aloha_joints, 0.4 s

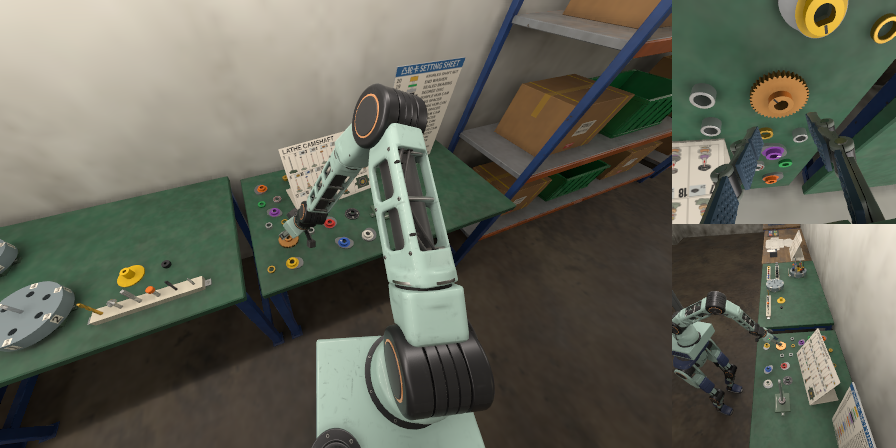R joints -2 56 25 112 7 -16 -40, 545 286 87, 41 40 -82, -70 71 0, 56. Torso joints 433. Base. Camera -4 131 803, 62 -4 -78, -6 -100 0
[-0.042, 0.971, 0.432, 1.951, 0.123, -0.271, -0.707, 0.41, 0.433, 0.000, 0.000, 0.000]

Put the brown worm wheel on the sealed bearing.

[-0.058, 1.023, 0.422, 1.909, 0.116, -0.283, -0.709, 0.41, 0.433, 0.000, 0.000, 0.000]
